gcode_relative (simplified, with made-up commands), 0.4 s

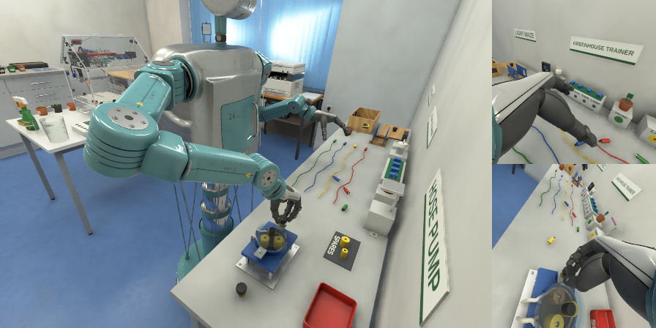R 396 -163 109, 0 0 -100, 45 89 0, 18, tips 14 30 124, 25 64 125, 6 63 125. L 396 343 202, 66 -40 -63, -59 -80 -11, 96, tips 15 12 123, 21 -106 124, 4 -106 125. Base. Camera 572 -658 575, -46 74 -49, 83 55 4

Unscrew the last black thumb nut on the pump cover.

T1 G91 G1 X1.4 Y0.0 Z0.2 A-0.1 B-0.1 C28.7 S3.3
